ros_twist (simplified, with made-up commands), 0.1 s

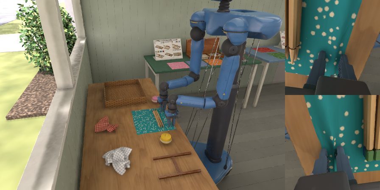R 371 -127 13, 0 0 -100, 100 -1 0, 17. L 375 87 13, 0 0 -100, -100 1 0, 26. Base. Camera 843 1220 929, -19 -86 -48, -97 22 -2

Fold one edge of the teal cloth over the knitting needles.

right_twist: {linear: {x: 0.000, y: 0.000, z: 0.000}, angular: {x: 0.00, y: 0.00, z: 0.00}}
right_gripper: {position: 0.016}
left_twist: {linear: {x: 0.000, y: 0.000, z: 0.000}, angular: {x: 0.00, y: 0.00, z: 0.00}}
left_gripper: {position: 0.024}
cmd_vel: {linear: {x: 0.000, y: 0.000}, angular: {z: 0.00}}
